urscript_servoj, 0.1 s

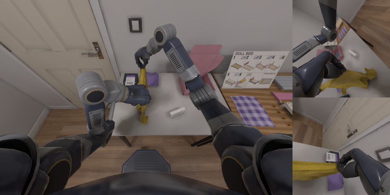R joints 5 67 -40 70 50 -85 -20, 596 20 1087, 10 -6 -99, 51 86 0, 0, tips 17 45 122, 23 55 125, 7 52 124, -10 43 56, -22 42 51. L joints 0 32 -21 133 42 -115 -35, 343 22 1087, 36 -3 -93, -8 100 -6, 0, tips 11 -47 123, 22 -45 124, 4 -56 126, -13 -47 122, -28 -48 110. Torso joints 637. Base. Head 0 56. Camera 105 0 1486, 56 0 -83, 0 -100 0
servoj([0.0813, 1.1627, -0.6938, 1.2253, 0.8718, -1.4766, -0.3431]) # right
rq_move(255) # right
set_thumb([0.017, 0.045, 0.122]) # right
set_index([0.023, 0.055, 0.125]) # right
set_middle([0.007, 0.052, 0.124]) # right
set_ring([-0.010, 0.043, 0.056]) # right
set_little([-0.022, 0.042, 0.051]) # right
servoj([-0.0066, 0.5564, -0.3685, 2.3181, 0.7374, -2.0121, -0.6034]) # left
rq_move(255) # left
set_thumb([0.011, -0.047, 0.123]) # left
set_index([0.022, -0.045, 0.124]) # left
set_middle([0.004, -0.056, 0.126]) # left
set_ring([-0.013, -0.047, 0.122]) # left
set_little([-0.028, -0.048, 0.110]) # left
set_torso([0.637])
set_base([0.000, 0.000, 0.0000])
set_head([-0.0003, 0.9781])

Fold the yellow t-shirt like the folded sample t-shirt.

servoj([0.0610, 1.2085, -0.6936, 1.2305, 0.8676, -1.5090, -0.3147]) # right
set_thumb([0.018, 0.064, 0.113]) # right
set_index([0.020, 0.041, 0.119]) # right
set_middle([0.005, 0.043, 0.120]) # right
set_ring([-0.011, 0.044, 0.055]) # right
servoj([0.0913, 0.6427, -0.4229, 2.3435, 0.8573, -2.0119, -0.5089]) # left
set_thumb([0.017, -0.064, 0.116]) # left
set_index([0.020, -0.037, 0.120]) # left
set_middle([0.004, -0.047, 0.122]) # left
set_little([-0.028, -0.048, 0.109]) # left
set_base([0.000, 0.000, -0.0001])
